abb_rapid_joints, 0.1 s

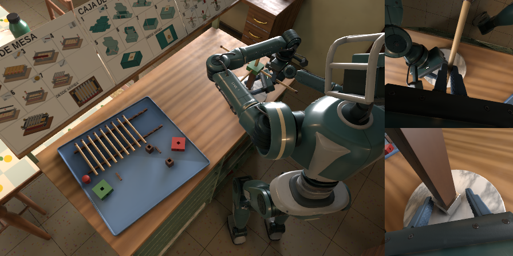R joints 50 12 -67 70 96 -46 -59, 497 119 860, 3 85 -52, 100 -4 0, 67. L joints 87 24 -80 102 -91 99 -59, 420 49 1014, 0 0 -100, -68 74 -1, 9. Torso joints 411. Base. Camera -382 544 1916, 53 -10 -84, -11 -99 4
T_ROB_R: MoveAbsJ [49.9,12.4,-66.6,69.9,96.1,-45.7,-58.7], vmax, fine, tool0;
T_ROB_R: g_MoveTo 66.5;
T_ROB_L: MoveAbsJ [86.5,23.9,-79.7,102.2,-91.2,99.1,-59.5], vmax, fine, tool0;
T_ROB_L: g_MoveTo 8.7;
Set_torso [411.4];
Set_base [0.0,0.0,0.0];

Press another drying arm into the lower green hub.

T_ROB_R: MoveAbsJ [49.7,11.5,-68.3,67.3,94.3,-45.9,-58.9], vmax, fine, tool0;
T_ROB_L: MoveAbsJ [86.5,24.3,-79.7,100.9,-91.3,99.1,-61.1], vmax, fine, tool0;
T_ROB_L: g_MoveTo 0.0;
Set_torso [410.1];
Set_base [-0.1,-0.1,0.0];
